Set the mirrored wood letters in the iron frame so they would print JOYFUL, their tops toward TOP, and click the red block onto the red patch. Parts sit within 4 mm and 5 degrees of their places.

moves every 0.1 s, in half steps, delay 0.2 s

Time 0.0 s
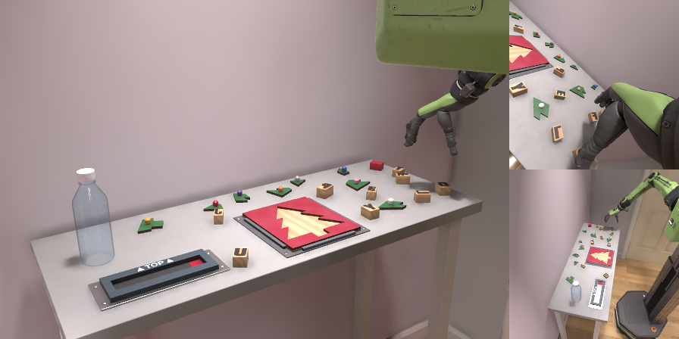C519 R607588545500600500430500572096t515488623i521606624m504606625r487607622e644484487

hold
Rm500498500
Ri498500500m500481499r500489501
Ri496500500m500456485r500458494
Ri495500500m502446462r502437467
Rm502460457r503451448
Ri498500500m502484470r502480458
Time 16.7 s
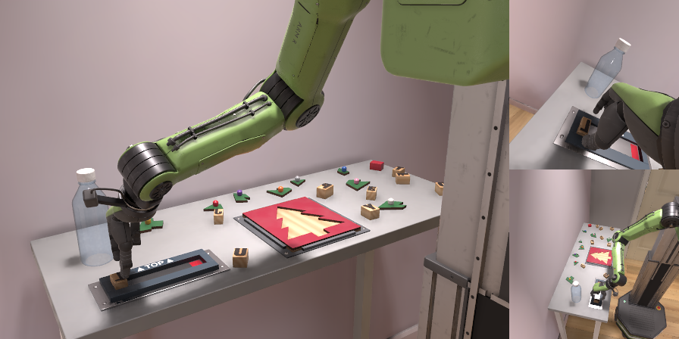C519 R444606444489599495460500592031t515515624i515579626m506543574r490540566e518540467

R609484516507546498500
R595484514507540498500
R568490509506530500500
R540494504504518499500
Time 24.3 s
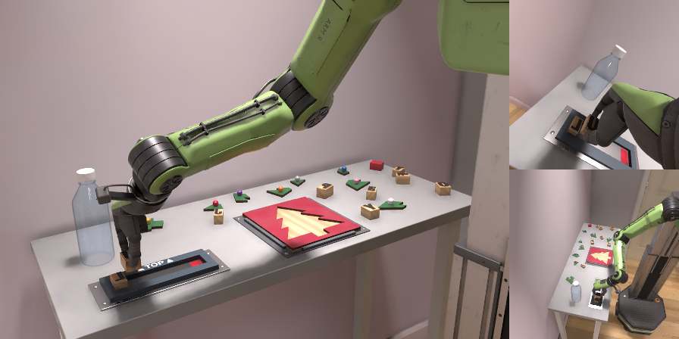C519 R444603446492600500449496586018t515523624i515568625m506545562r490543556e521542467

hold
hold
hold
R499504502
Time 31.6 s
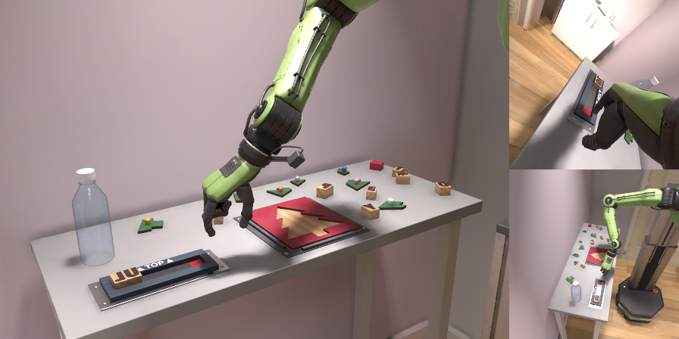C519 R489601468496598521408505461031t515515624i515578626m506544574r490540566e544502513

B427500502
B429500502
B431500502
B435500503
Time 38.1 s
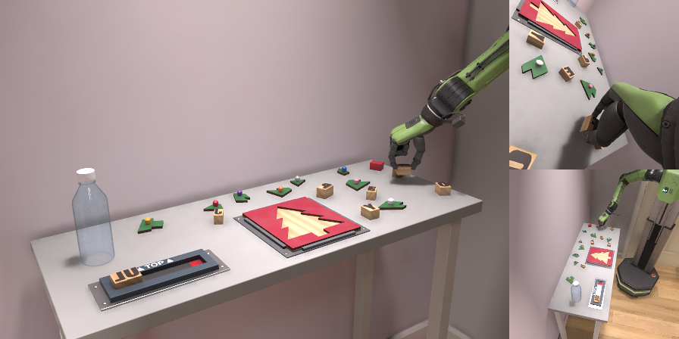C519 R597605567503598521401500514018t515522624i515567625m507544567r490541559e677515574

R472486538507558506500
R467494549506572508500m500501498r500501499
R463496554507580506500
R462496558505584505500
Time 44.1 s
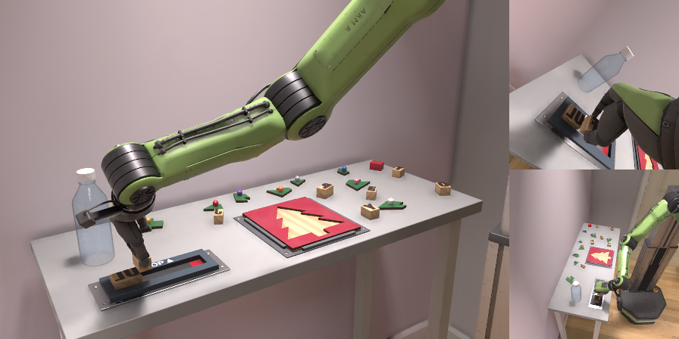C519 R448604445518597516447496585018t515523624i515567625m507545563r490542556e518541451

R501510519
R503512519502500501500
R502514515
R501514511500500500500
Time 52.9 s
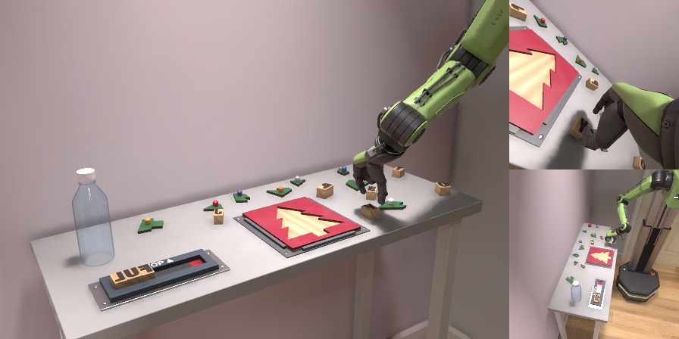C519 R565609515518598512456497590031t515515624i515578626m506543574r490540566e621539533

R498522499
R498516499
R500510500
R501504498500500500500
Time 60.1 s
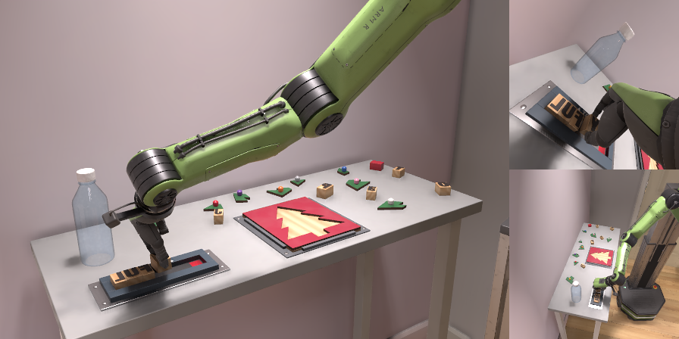C519 R454609454517598513450498587018t513522624i515567626m507545563r490543556e524541454

R500508500
R501506498
hold
R503502497
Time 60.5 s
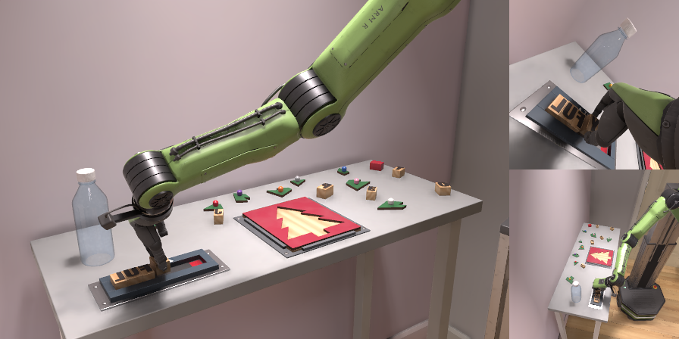C519 R454611454518598512452498588018t514522624i515567626m507545563r490543556e524541453

R503504495
hold
R499504498498500499500
R496506499
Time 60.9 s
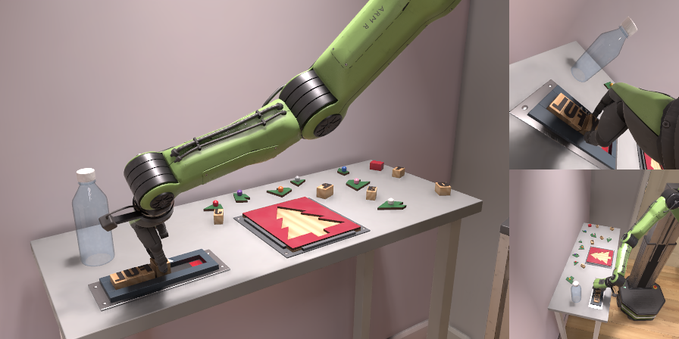C519 R454611453518598511452499588018t514522624i515567626m507545563r490543556e524542453

R494508498
R494508498498500501500
R496506499
hold
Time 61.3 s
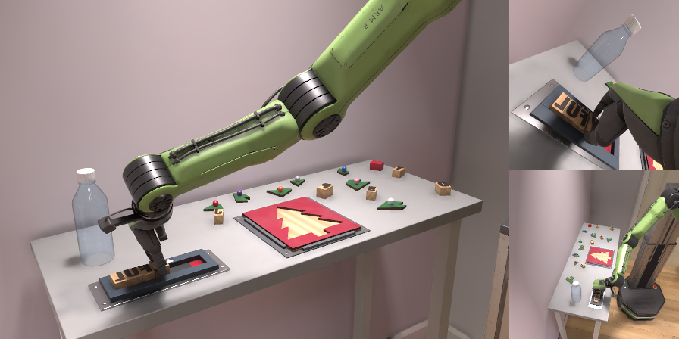C519 R453613453518598510452500588018t514522624i515567626m507545563r490543556e523542451

hold
Rt501506499i501493499
Rt499500500i500499500
Rt500498500i500501500
Rt500497500i500503500
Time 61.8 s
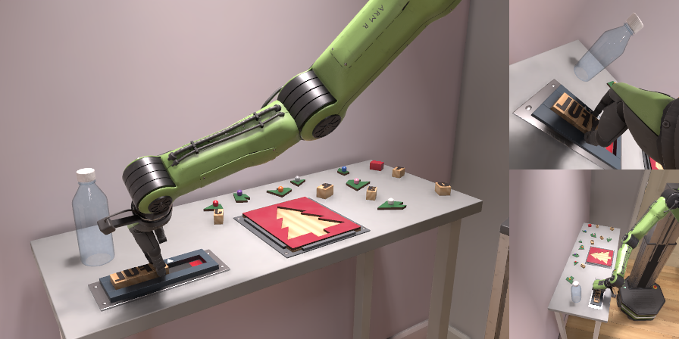C519 R453613453518598509452500588019t514522624i515567626m507545563r490543556e523542451

Rt500497500i500504500
Rt501494500i500510500m500499503r500499502
Ri500512499m500500506r500498506
Rt502498500i501511499m500499507r500497507
Rt501500500i501503499m500500506r500499506
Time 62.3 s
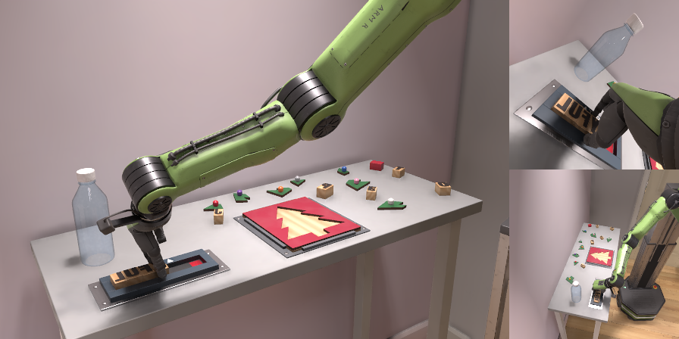C519 R453613453518598509452500588026t513517625i514572626m507544564r490543557e523542451

Ri500498500m499500505r500500504
hold
R500498500m500500502
R500492500i500499500
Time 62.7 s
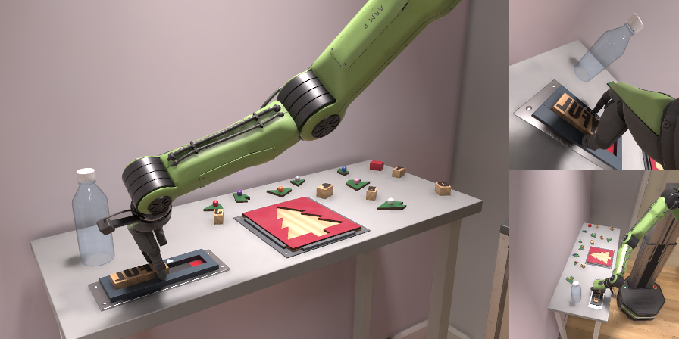C519 R453613453518598509452500588032t515515625i515581625m506544572r490541564e523542451

R500482500502500501500
R502474499504500501500r500499501
R504468501506500502500
R512470503505498503500
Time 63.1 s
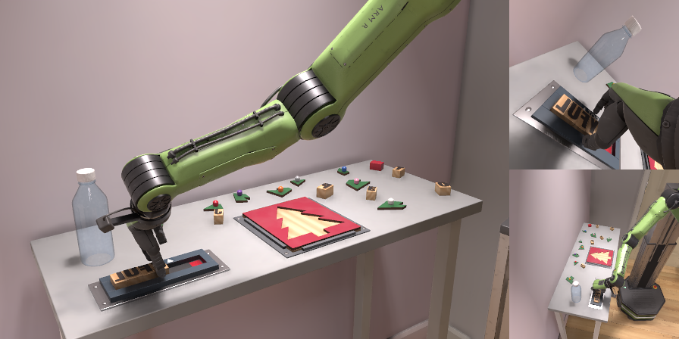C519 R453611453517598510452499588031t515515625i515579625m506544574r490541565e524541453

R521476507506494510500
R541482511505490514500
R563480512504488517500
R588480512504488517500
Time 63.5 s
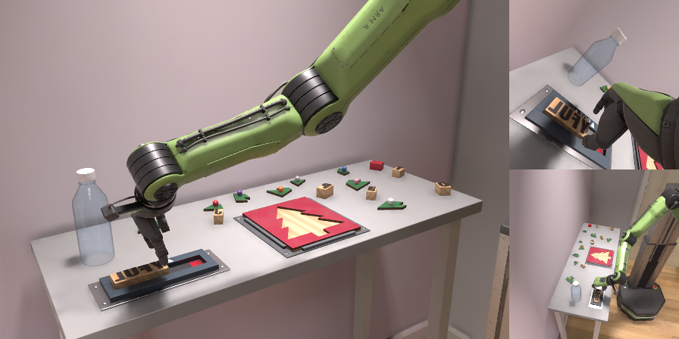C519 R455606454513598514450494586031t515515625i515579625m506544574r490540566e526541458

R609482510500488515500
R625488504497492510500
R634494502493498502500
R628498500492502500500
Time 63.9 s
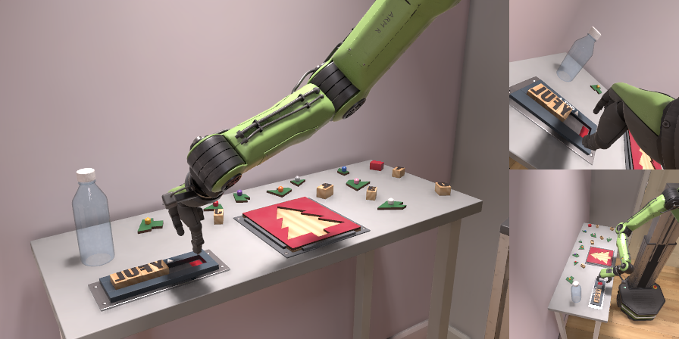C519 R475601457499599517443486581031t515515625i515579625m506544574r490540566e543537481

R612502500491506496500
R587506498493508496500
R559506497495506497500
R532504498497504497500
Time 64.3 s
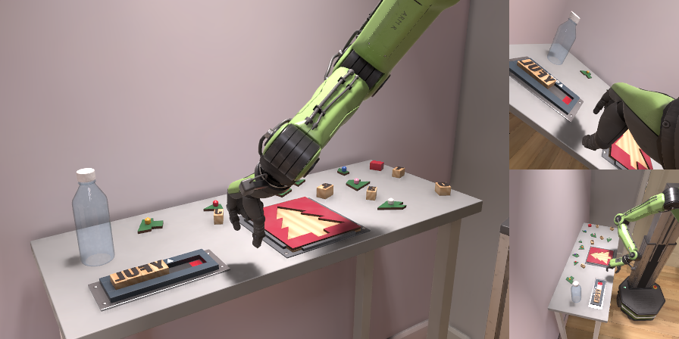C519 R498600457498599512444489582031t515515625i515579625m506544574r490540566e552533490

R511504497
hold
hold
hold
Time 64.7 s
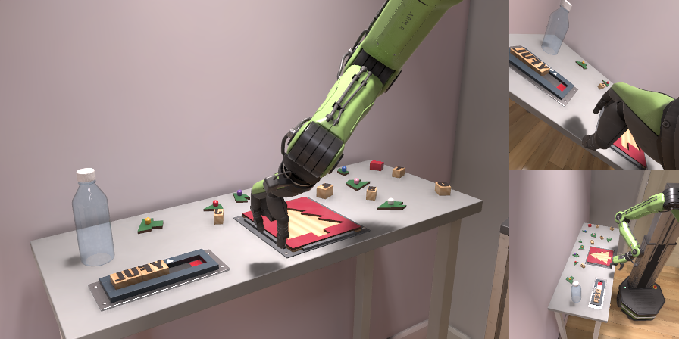C519 R506601457500600509447493584031t515515625i515579625m506544574r490540566e557533491

B497500497
B490500490
B479500480
R505498505 B468501469
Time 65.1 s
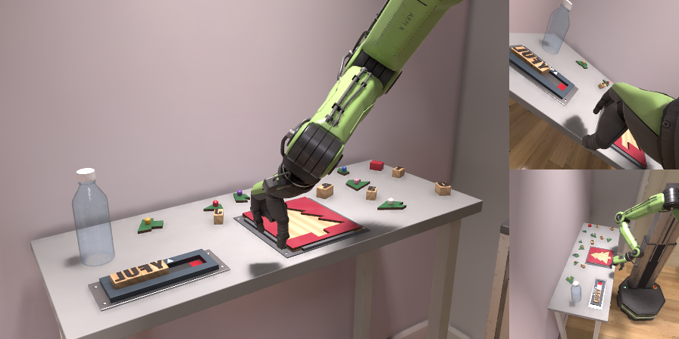C519 R506601457501600509447493584031t515515625i515579625m506544574r490540566e557533491

B457502458
R507498506 B448502450
R505500503 B441503445
B436504440
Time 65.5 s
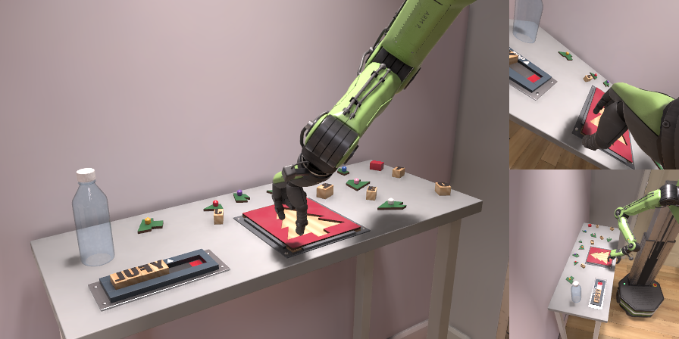C519 R519601474502600509454493588031t515515625i515579625m506544574r490540566e573533504

B433504436
B432504437
B431504436
B433504438
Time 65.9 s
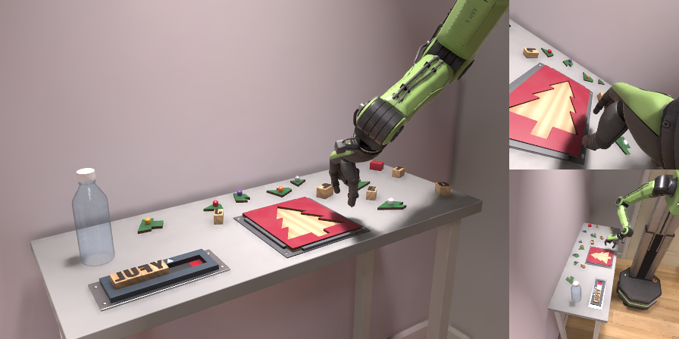C519 R552602507503600509470493595031t515515625i515579625m506544574r490540566e610533527

B438504442
B444503448
B452503456
B461502465
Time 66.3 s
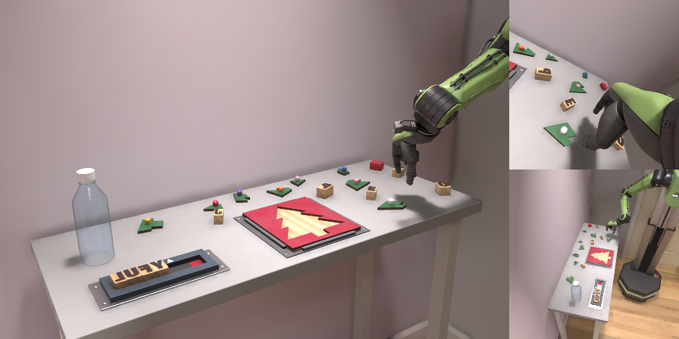C519 R593601535504600508488493599031t515515625i515579625m506544574r490540566e653533544

B471502474
R494500498 B482501486
R492500498 B493501495
hold
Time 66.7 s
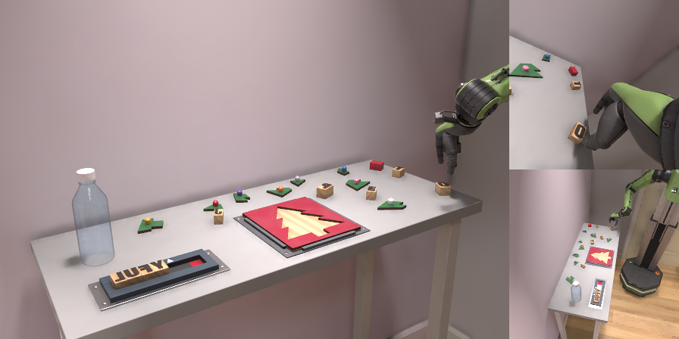C519 R620601549505600507499493600031t515515625i515579625m506544574r490540566e681533551

hold
hold
hold
hold
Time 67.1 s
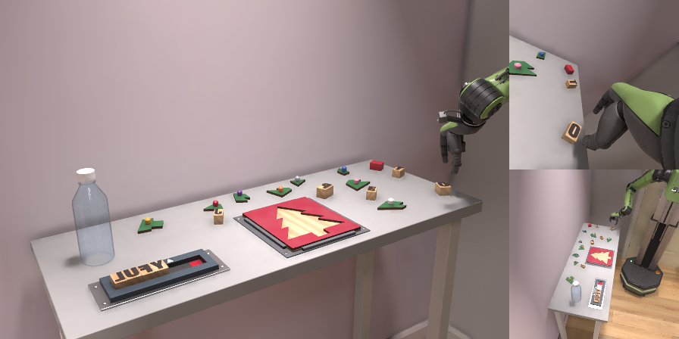C519 R621601549506600507499493600031t515515625i515579625m506544574r490540566e683533551

hold
hold
R498502499t500499500i500501500 B500500500
R494508498498500499500t500498500i500502500
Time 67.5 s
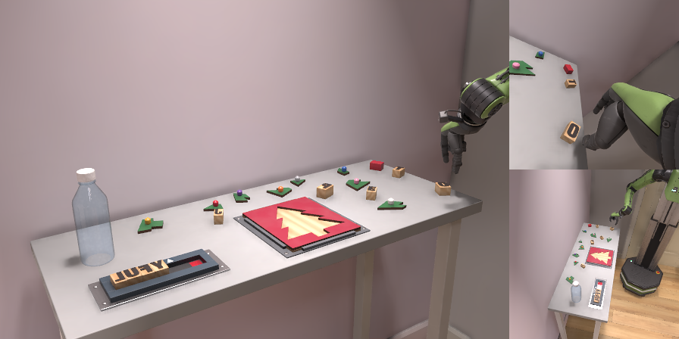C519 R622601549505600507500493600031t515515625i515579625m506544574r490540566e683533551

R491518496496500501500
R485528494494500500500
R483534495492498498500
R486538496492500498500
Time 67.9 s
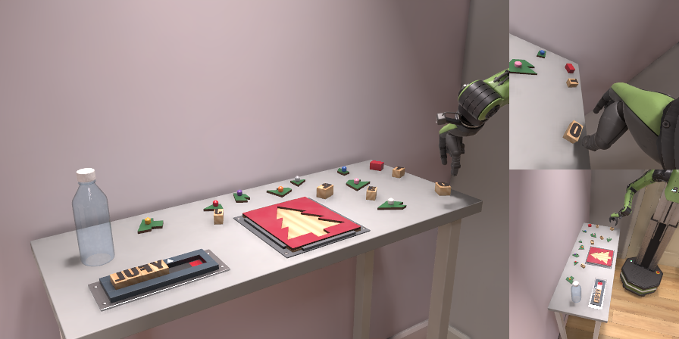C519 R620604549505600505500495600033t515513625i515580625m506544574r490540566e683536549

R492536498494500498500
R496528499496500499500
R498522499496500499500
R498514499
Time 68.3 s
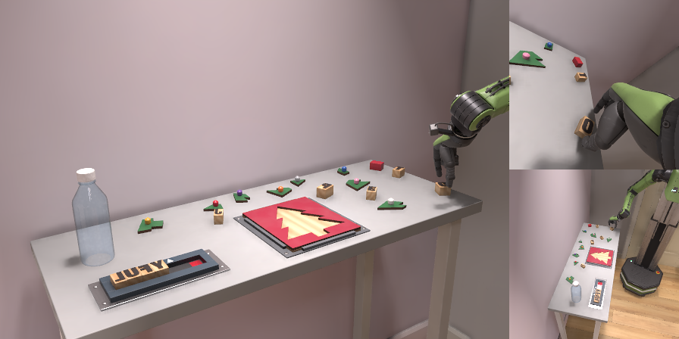C519 R618611548507600501500499600034t515513625i515580625m506544574r490540566e682539546

R498508499
hold
hold
hold
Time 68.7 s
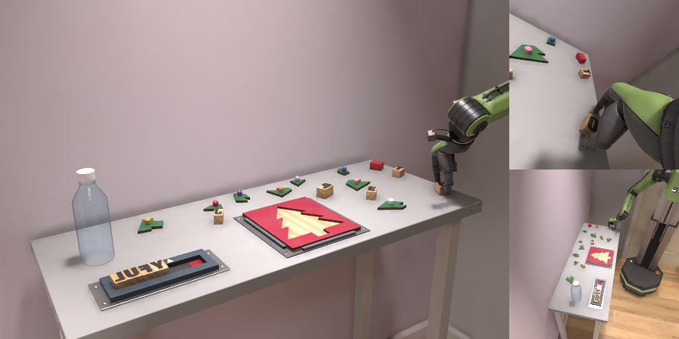C519 R618614548507600499500501600034t515513625i515580625m506544574r490540566e681540544

R500500500501500498500t500505500i500495500
hold
R501500498500500500500t500505500i500495500
Rt500505500i500495500
Ri500495500
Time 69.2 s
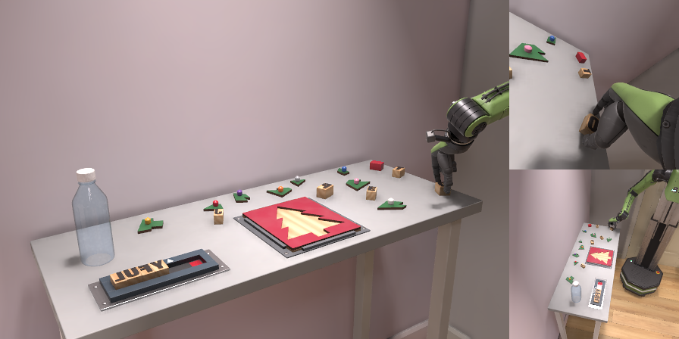C519 R618614548508600499500501600027t515518625i515576625m506544574r490540566e681541544

Rt500504500i500495500
Rt500505500i500495500
Rt500505500i500495500
Rt500501500i500499500
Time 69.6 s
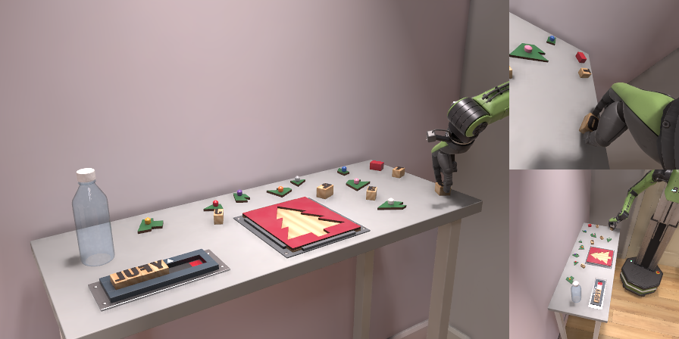C519 R618614548508600499500501600020t515522625i515570625m506544574r490540566e681541544

Rt501505499i501495499m500500499r500500499
Rt501510498i502490498m500500497r500500497
Rt501512497i502489497
R500494500i501489497m500500497r500500497
R500482500502500501500t501512497i501488497m500500497r500500497
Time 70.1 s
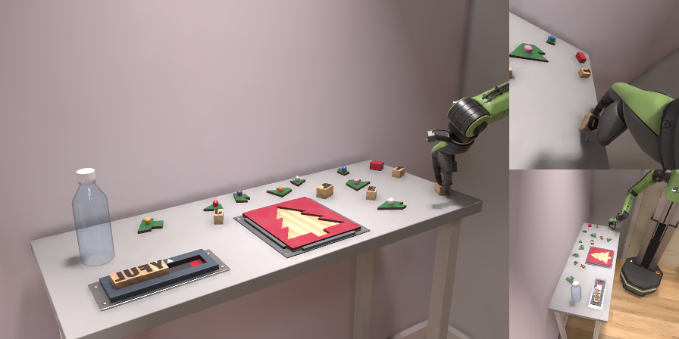C519 R618614548508600499500501600017t515524625i516569625m507544572r490540564e681541544

R498466499506500502500m500500497r500500497
R496452499508498500500m500500497r500500497
R483452504508496502500
R461462508505492503500m500500497r500501497
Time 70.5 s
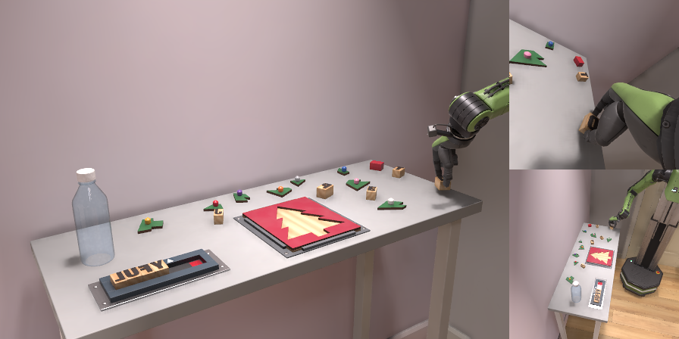C519 R617609548507600502500498600017t515524624i515569625m507544568r490540561e681539545

R430474515505490503500
R401482522503490503500m500500497
R386492524502494501500m500501498r500501499
R391502523499496498500
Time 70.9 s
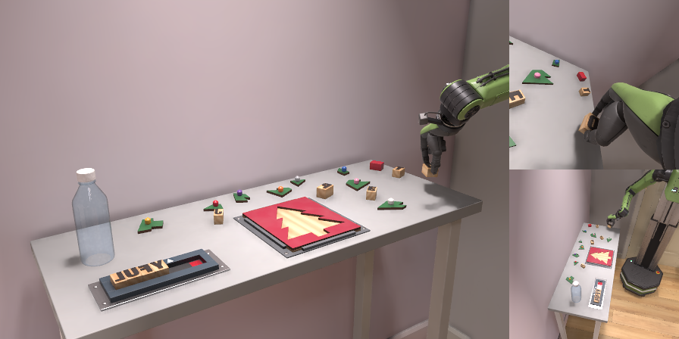C519 R604602551504600506493494600017t515524624i515569625m507544565r490541557e672539548

R415510517495500495500
R448510509m500500499r500501499
R474506504496502499500
R491502502498500499500
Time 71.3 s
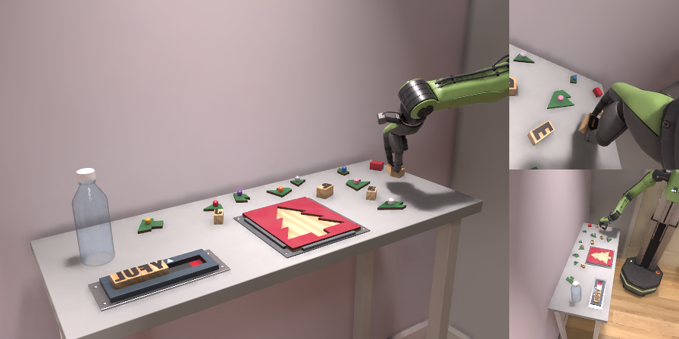C519 R586603554507600504492496600017t515524624i515569625m507545563r490542557e659543543

hold
hold
hold
B505500503
B514500509
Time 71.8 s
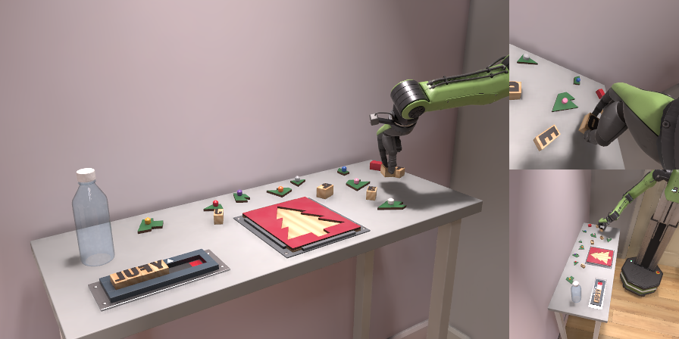C519 R584604555508600504492497600017t515524624i515569625m507545563r490543556e655544541

B525500517
B535501523
R493502496 B544501528
B552501533
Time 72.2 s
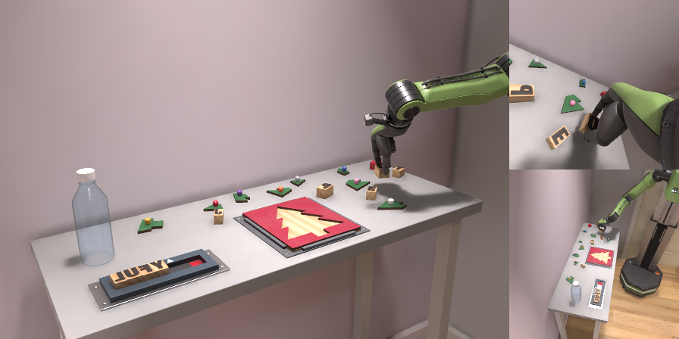C519 R577603551507600504489497599017t515524624i515569625m507545563r490543556e648544539

R499500498 B558502537
B563502543
B568503545
B570503547
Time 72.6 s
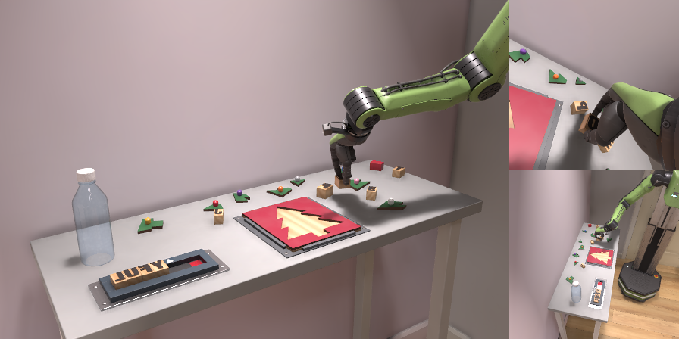C519 R548604534507600504480497598017t515524624i515569625m507545563r490543556e620544529

B570503547
B570503546
R502498499 B567503545
B563503542
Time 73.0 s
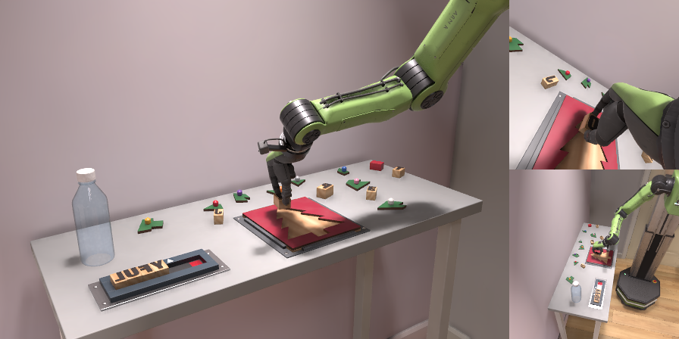C519 R505604501507600505465497594017t515524624i515569625m507545563r490543556e573544504

B558502538
B552502533
B543501529
B534501523
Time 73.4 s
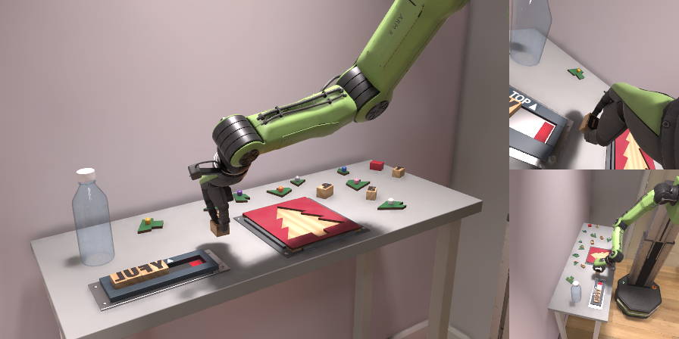C519 R475604471506600506454497589017t515524624i515569625m507545563r490543556e543545484

B524501516
R505498505 B514501509
hold
hold
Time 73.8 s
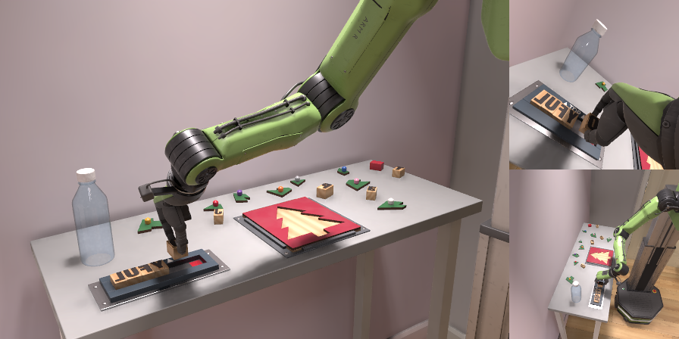C519 R461604454506600507449497586017t515524624i515569625m507545563r490543556e531544473

hold
hold
hold
hold
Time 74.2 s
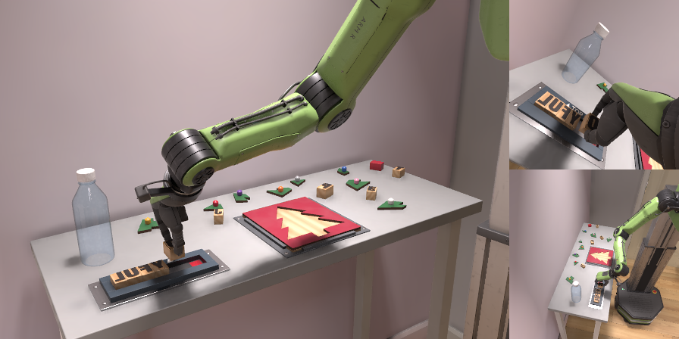C519 R462604455505600507449497586017t515524624i515569625m507545563r490543556e531544474

hold
hold
R502504507500502500500 B500500500
R501510513
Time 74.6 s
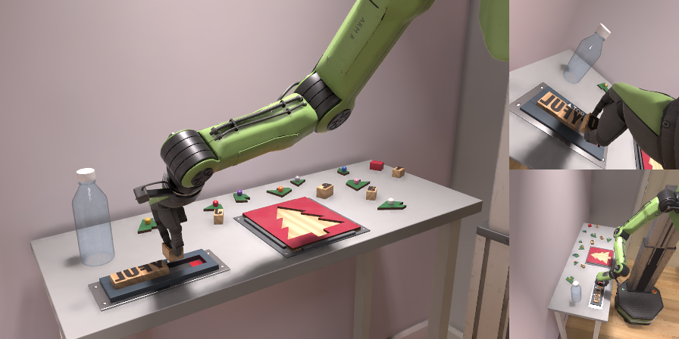C519 R461604454505600507449497586017t515524624i515569625m507545563r490543556e531544474

R500518515501502498500
R499520512
R500518506
R501514502
